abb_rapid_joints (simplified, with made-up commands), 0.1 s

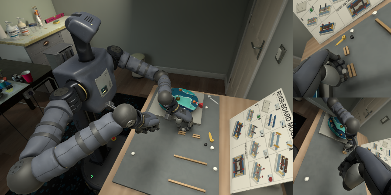R joints 95 70 -76 118 113 -71 -21, 437 -213 185, 0 0 -100, 34 94 0, 0, tips 21 44 80, 17 48 124, 6 44 75, -10 40 66, -23 39 60. L joints 64 10 -69 94 27 -100 77, 575 -16 26, 0 0 -100, -98 -18 0, 11, tips 15 -33 124, 23 -59 125, 6 -58 125, -10 -40 65, -21 -39 59. Torso joints 641. Base. Camera 609 -623 742, -28 72 -64, 95 32 -5
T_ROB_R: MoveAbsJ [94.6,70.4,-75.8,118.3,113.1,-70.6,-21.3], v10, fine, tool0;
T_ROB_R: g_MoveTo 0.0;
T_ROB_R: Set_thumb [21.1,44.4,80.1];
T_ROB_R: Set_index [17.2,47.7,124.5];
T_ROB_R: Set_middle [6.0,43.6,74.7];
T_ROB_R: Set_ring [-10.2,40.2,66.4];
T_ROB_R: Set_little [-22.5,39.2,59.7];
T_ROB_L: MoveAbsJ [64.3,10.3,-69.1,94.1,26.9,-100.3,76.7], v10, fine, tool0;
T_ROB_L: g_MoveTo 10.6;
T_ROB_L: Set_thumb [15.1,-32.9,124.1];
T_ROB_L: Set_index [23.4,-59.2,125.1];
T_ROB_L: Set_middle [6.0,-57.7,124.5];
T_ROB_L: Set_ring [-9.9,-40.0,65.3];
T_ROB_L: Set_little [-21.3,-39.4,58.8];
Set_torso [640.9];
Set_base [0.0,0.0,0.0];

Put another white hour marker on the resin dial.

T_ROB_R: MoveAbsJ [94.6,70.4,-75.8,118.4,113.1,-70.6,-21.2], v10, fine, tool0;
T_ROB_R: Set_thumb [21.0,44.5,79.9];
T_ROB_R: Set_index [17.3,47.4,124.4];
T_ROB_R: Set_middle [6.0,43.6,74.6];
T_ROB_R: Set_ring [-10.2,40.2,66.3];
T_ROB_R: Set_little [-22.5,39.2,59.6];
T_ROB_L: MoveAbsJ [65.2,11.2,-67.9,95.7,28.2,-101.4,75.6], v80, fine, tool0;
T_ROB_L: g_MoveTo 0.0;
T_ROB_L: Set_thumb [17.0,-49.6,118.3];
T_ROB_L: Set_index [22.6,-52.4,122.8];
T_ROB_L: Set_middle [6.0,-49.9,121.2];
T_ROB_L: Set_ring [-9.9,-40.0,62.8];
T_ROB_L: Set_little [-20.3,-39.3,56.4];
